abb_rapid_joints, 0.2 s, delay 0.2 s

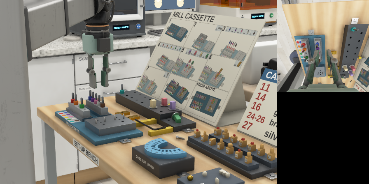R joints 45 94 165 163 0 -94 -45, 605 -555 92, 0 0 -100, -1 -100 0, 23. Torso joints 625. Camera -529 -24 390, 84 -49 -25, -50 -86 -1
MoveAbsJ [45.0,93.9,165.0,162.6,0.1,-94.0,-44.6], vmax, fine, tool0;
g_MoveTo 23.0;
Set_torso [625.5];

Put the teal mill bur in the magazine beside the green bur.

MoveAbsJ [46.7,92.8,213.9,211.6,0.0,-92.7,-46.3], vmax, fine, tool0;
